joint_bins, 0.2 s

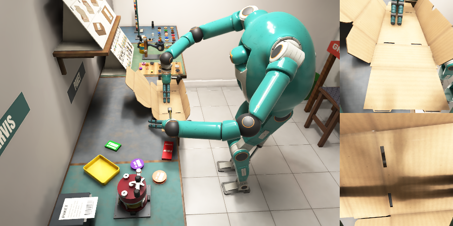R joints 74 35 -64 77 68 -82 -35, 526 -106 -3, 1 1 -100, 0 100 1, 126, tips 0 -102 126, 12 103 128, -12 103 128. L joints 46 49 -33 69 114 -69 3, 513 189 20, 2 -82 -57, -100 -3 1, 126, tips 0 102 126, 12 -102 128, -12 -102 129. Torso joints 454. Base. Camera 550 1109 838, -3 -77 -63, -100 4 0

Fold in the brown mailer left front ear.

128 128 128 128 128 128 128 255 128 128 128 128 128 128 128 127 128 118 132 130 145 126 137 137 255 128 128 128 128 128 128 128 128 128 128 128 128 128
